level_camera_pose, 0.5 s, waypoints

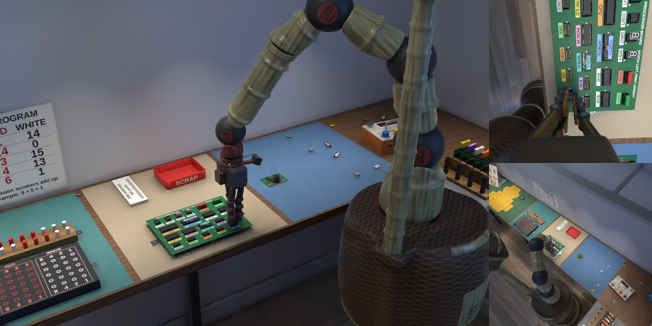R -46 942 1363, 0 100 0, -52 0 86, 6. Base. Camera 990, -1 49 87, 100 1 0
R488735591500600500448500586006 B500500500

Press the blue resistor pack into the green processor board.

R489738590500600500448500586000
